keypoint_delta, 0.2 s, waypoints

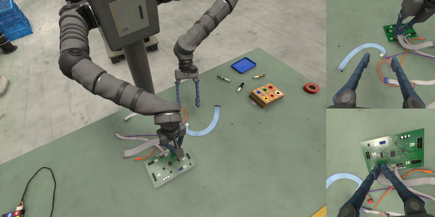R -3 649 227, 8 99 -9, -90 3 -43, 3. L 66 588 413, 4 74 -67, -100 0 -5, 70. Camera 692, -7 83 56, 100 9 0

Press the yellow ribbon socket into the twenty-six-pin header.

R500519499504501504496501500 L500500499
